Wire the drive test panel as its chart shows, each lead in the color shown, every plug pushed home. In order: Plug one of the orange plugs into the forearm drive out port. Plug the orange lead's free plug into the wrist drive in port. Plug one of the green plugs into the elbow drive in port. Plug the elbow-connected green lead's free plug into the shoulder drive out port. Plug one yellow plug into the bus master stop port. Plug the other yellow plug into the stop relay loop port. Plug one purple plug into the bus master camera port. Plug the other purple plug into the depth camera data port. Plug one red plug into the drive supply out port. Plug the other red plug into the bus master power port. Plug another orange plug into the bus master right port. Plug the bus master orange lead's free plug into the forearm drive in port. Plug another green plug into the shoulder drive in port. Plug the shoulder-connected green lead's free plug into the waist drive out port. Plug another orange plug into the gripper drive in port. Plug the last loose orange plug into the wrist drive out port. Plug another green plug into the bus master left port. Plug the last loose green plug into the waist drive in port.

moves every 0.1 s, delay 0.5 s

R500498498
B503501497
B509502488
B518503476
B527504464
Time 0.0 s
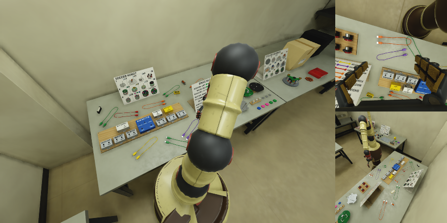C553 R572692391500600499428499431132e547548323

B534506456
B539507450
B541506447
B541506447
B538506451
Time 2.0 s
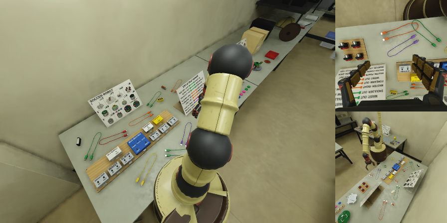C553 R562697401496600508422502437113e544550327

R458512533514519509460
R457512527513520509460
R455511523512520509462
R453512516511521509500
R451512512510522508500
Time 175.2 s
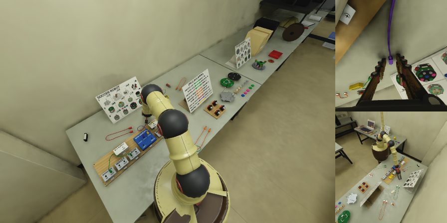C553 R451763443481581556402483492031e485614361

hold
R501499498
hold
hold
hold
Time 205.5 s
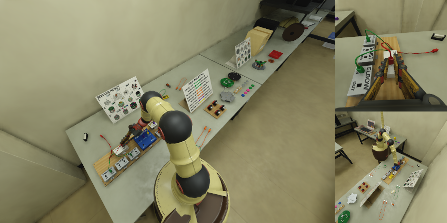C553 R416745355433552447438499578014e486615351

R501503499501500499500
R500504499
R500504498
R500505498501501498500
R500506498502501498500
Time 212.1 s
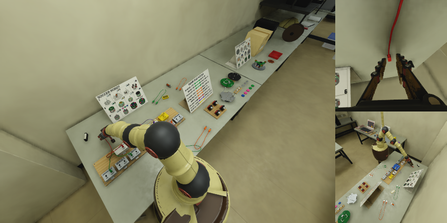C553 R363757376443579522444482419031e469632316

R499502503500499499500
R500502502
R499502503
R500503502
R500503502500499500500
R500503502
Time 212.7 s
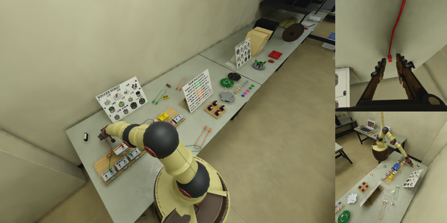C553 R363759377443579521445482418031e467634317

R498501503
R497501503500500500500
R497501502
R497501502
R498502501
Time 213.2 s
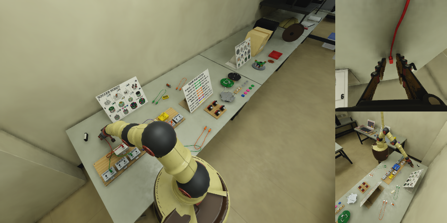C553 R362761379443580520446483418031e466636319

R497500502
R497502503
R501498500500500500500
hold
R502499499
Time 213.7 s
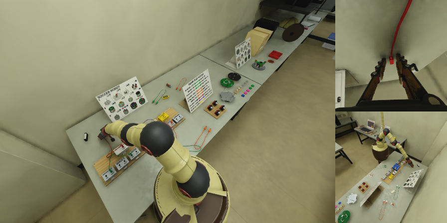C553 R359763380444580520446483417031e463638320

hold
hold
hold
R502499499500500500469
hold
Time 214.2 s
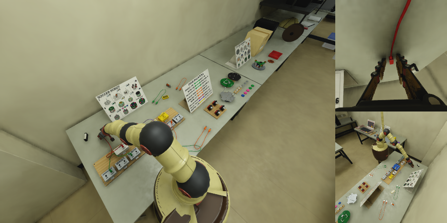C553 R359763380444580520446482418031e463638321

R502498500501500500500
hold
hold
hold
hold
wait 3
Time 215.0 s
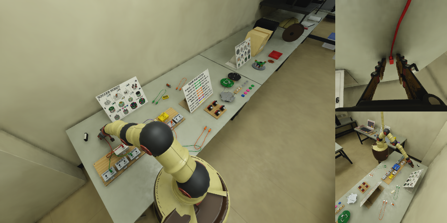C553 R359763380444580520446483417027e463638320

hold
R502497499
R502493499
R502486499
R501477500
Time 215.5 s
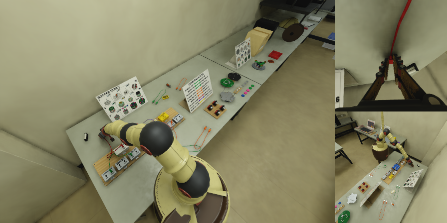C553 R359763381444580520446483417012e463638320

R502476500
R501480500
R501487500
hold
hold
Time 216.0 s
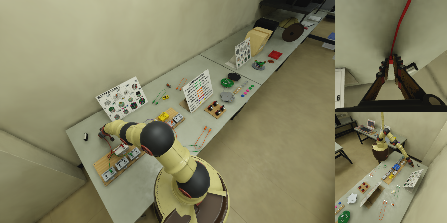C553 R359758380444580521446483417012e464633320

hold
hold
hold
hold
hold
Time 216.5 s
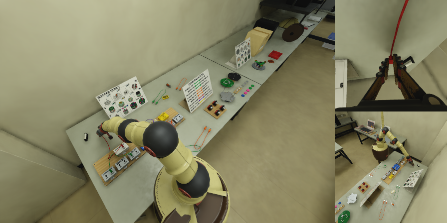C553 R359753380444580520446483417012e463628320

R502496499
R503486499500499499500
R504473499500498497500
R506460499501495493500
R510453498501492488500
R515449496502489483500
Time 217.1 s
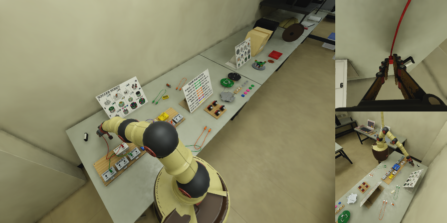C553 R359753380444580520446483417012e464628320

R520450496502487480500
R528456495503486478500
R536464494503486477500
R542474493503485476500
R545481493503485476500
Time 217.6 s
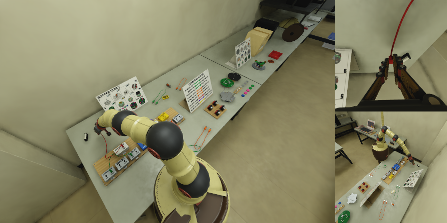C553 R362736380452586517452491413012e459603323

R546488492504485476500
R545492491504485476500
R545495491504485476500
R545497492504485476500
R545498491503485476500
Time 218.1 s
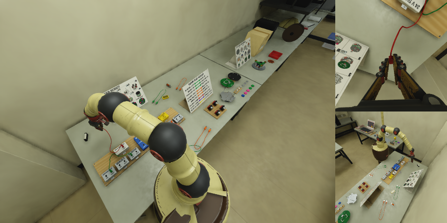C553 R378718376483598514477510403012e459585320

R545498491503485477500
R547499492504485477500
R547500492504485477500
R548503491504485477500
R549507490504485477500
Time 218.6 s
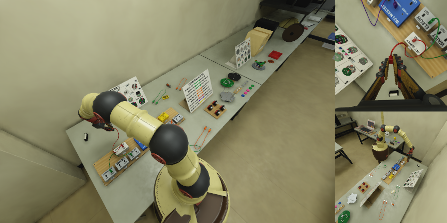C553 R401716372519596521511519402012e458582315

R548515491504486477500
R544524492503486478500
R534535494503488481500
R523541496503490485500
R512540498502493490500
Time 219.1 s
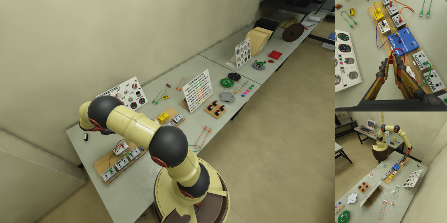C553 R424717368547581535544514411012e456584310

R507534498501496495500
R505524499500498499500
R504515499
R502506500
hold
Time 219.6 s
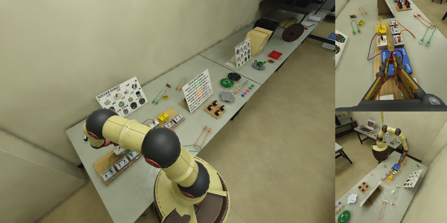C553 R441733365561560551564500423012e446602309

Re502508498
R501499500
hold
R502499499
R501501499
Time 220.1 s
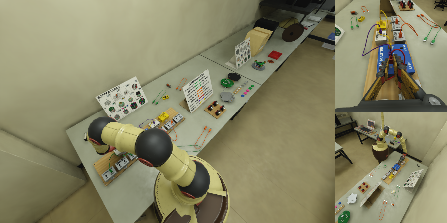C553 R442743365562559552566499424012e445609309

R500502498500499500500
R499503498
R499504498
R499504498
R500503498499499500500
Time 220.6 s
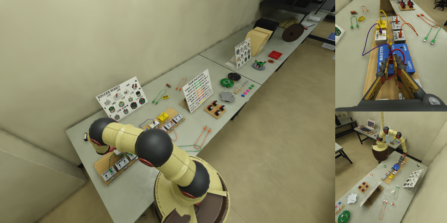C553 R442744365562559552566499424012e445610309

R501502499
R502502501
R503502502
R503502501
R503501500
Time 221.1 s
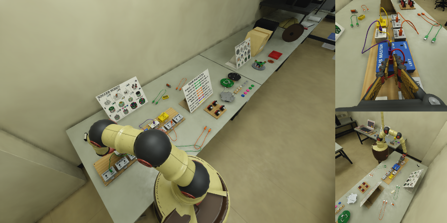C553 R441746364561559553567498425012e444612308

R502500500
R501501500
R501502500
R501503500
R501503500
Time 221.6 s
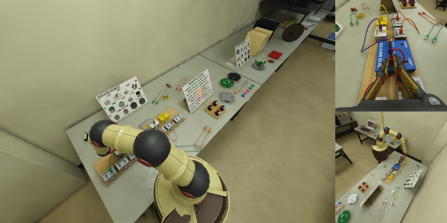C553 R442748364561559553567498426012e444613309

R501503500499500501500
R502504500499500502500
R502505500498500502500
R502505500498500502500
R502506500498500502500
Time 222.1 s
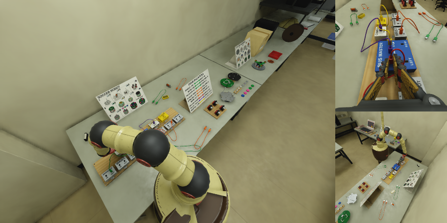C553 R441749364561558553567498426012e443615309

R502505500
hold
R502504500499500502500
hold
hold
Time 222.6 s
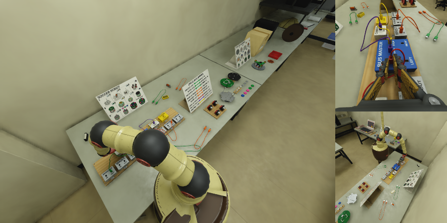C553 R441750364561559553567498425012e443615310

R501501499499500501500
R501499499500500500511
hold
hold
hold
hold
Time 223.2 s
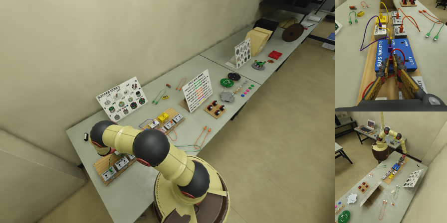C553 R441750365561560552567498425012e443615310

hold
R502498500
R503497501
R504495502
hold
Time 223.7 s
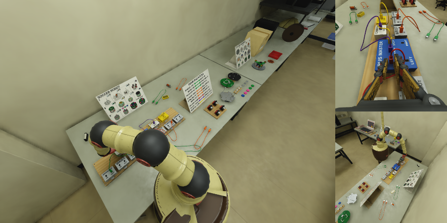C553 R441750364561559553567498425022e443615309

hold
hold
R501498500500500500477
hold
hold
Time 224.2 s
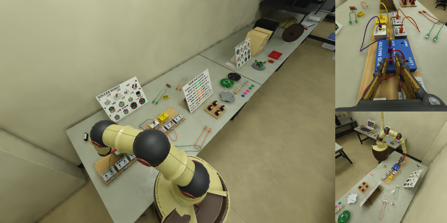C553 R442749365561560552567498425023e444614310

hold
hold
hold
hold
hold
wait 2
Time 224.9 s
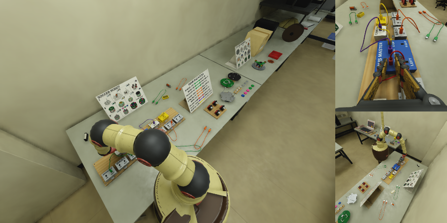C553 R442749365561560552567498425014e444614310

hold
hold
R501499500
R502500501499500502500
hold
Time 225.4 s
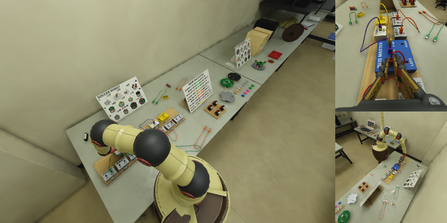C553 R442749365561560552567498425012e444614310

R502502501
hold
R502504501
R502504501
R502505500
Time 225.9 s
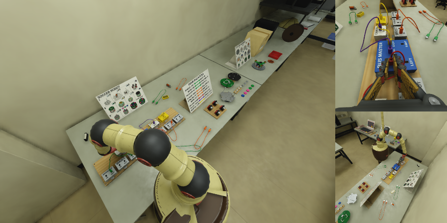C553 R442749365560561552566498425012e445613310

hold
hold
R502502501
R503499501499500502519
hold
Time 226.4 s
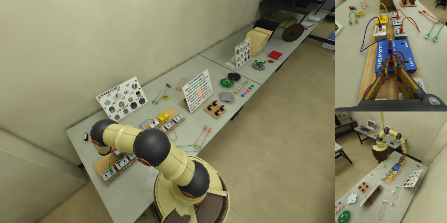C553 R442749365561560552566498425012e443614311

hold
R502499500
hold
R502498500
hold
hold
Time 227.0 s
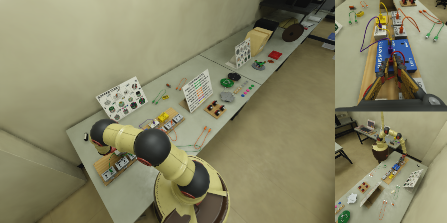C553 R442749365560561552566498425012e445613310

R500497499
R495490494
R488480488
R483468483500502503500
R485460481500504507500
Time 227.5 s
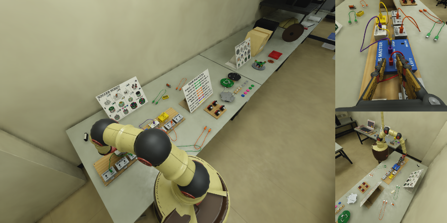C553 R442749365560561552566498425031e445613310

R504457490501508512500e523457494
R527462501502512516500
R546474509502515519500
R552486513501516520500
R552494513500517519500
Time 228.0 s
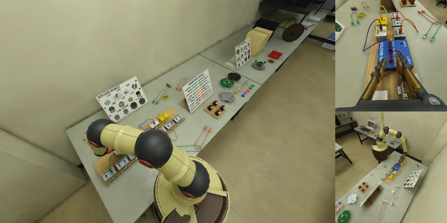C553 R437738358558564551565502424031e446602305

R549496512500517519500
R547498511500518518500
R547498511500519518500
R547498511500520518500
R546498511500521517500
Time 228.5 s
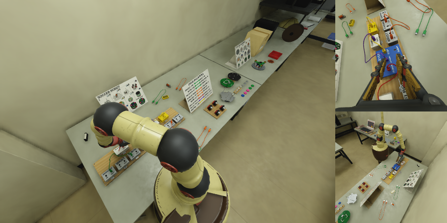C553 R453727362546579541543520412031e469579309

R546499511499521516500
R545499511499522515500
R544499511500523514500
R544498511500523513500
R544498511500523512500
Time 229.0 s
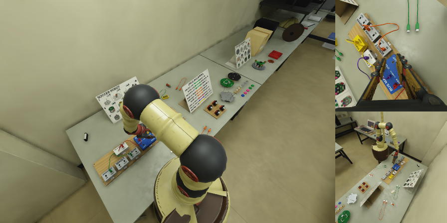C553 R477727367529592528503528404031e493569314

R544498511501524511500
R544499511501525510500
R544498511502525509500
R544499511502526508500
R544498511503526507500
